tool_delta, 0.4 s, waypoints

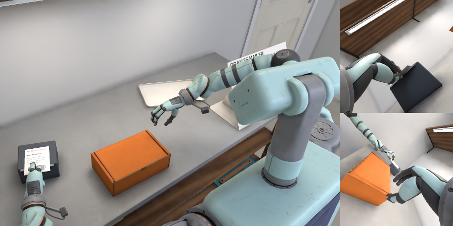R 44 732 829, -34 93 -14, -86 -37 -36, 36, tips 13 15 104, 18 64 105, 3 64 105. L -337 789 620, -29 47 83, 15 88 -44, 0, tips 13 -36 104, 18 -44 106, 4 -45 106. Base. Camera 1669, 7 63 77, 99 -10 0

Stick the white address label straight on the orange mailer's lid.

R499500500500500500501t500500500 L500494495499500500500t503478489i498519490m500511494 B500500500
